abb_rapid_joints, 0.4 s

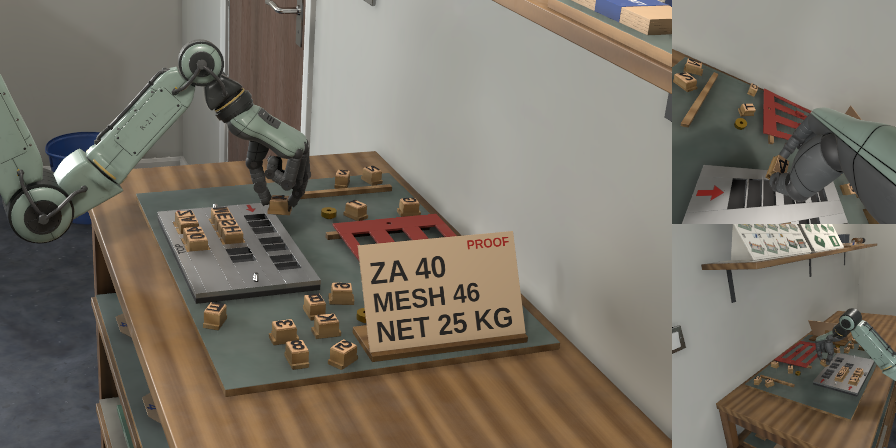R joints 8 14 122 -18 -100 20, 592 -120 90, 3 -2 -100, 79 -61 4, 14, tips 20 33 149, 21 77 150, 8 54 76, -13 51 67. Torso joints 628. Base. Camera -223 -1646 819, 47 78 -41, 87 -50 5
MoveAbsJ [8.2,13.8,122.0,-18.0,-99.8,20.4], vmax, fine, tool0;
g_MoveTo 13.6;
Set_thumb [19.6,32.7,148.7];
Set_index [20.5,77.4,150.0];
Set_middle [8.0,53.5,75.8];
Set_ring [-13.5,51.4,67.1];
Set_torso [628.1];
Set_base [0.0,0.0,0.0];

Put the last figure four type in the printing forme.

MoveAbsJ [25.2,6.4,133.4,4.6,-100.9,-4.8], vmax, fine, tool0;
g_MoveTo 0.0;
Set_thumb [20.7,44.8,145.6];
Set_index [21.6,66.5,146.8];
Set_middle [8.1,53.5,76.8];
Set_ring [-13.4,51.0,67.4];
